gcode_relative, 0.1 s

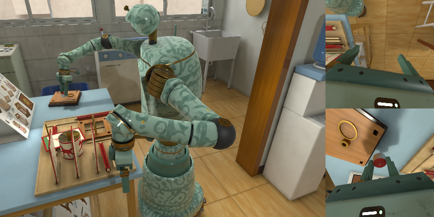R 636 -359 104, 17 16 -97, -70 72 0, 36. L 239 486 176, 1 -1 -100, 0 100 -1, 110. Base. Camera 208 1031 717, -14 -87 -48, -99 15 2

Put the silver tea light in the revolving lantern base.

T1 G91 G1 X-3.0 Y-22.4 Z-0.8 A0.5 B-0.2 C-2.6 S25.9
